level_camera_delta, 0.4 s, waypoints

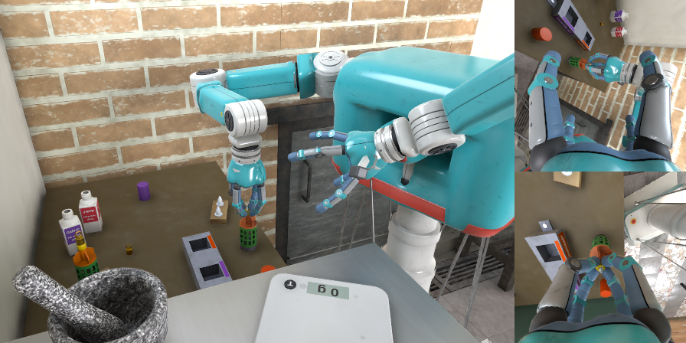R -23 482 744, 0 100 0, 84 0 -54, 9, tips 0 -10 123, 12 0 123, 0 13 123, -11 0 123. L 112 335 649, -75 54 38, -66 -59 -46, 126, tips 0 73 123, 73 0 123, 0 -73 123, -73 0 123. Base. Camera 587, 0 46 89, 100 0 0

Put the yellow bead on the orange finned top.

R500501501500499500503t500498500i502500500m500502500r498500500 L500500500 B500500500
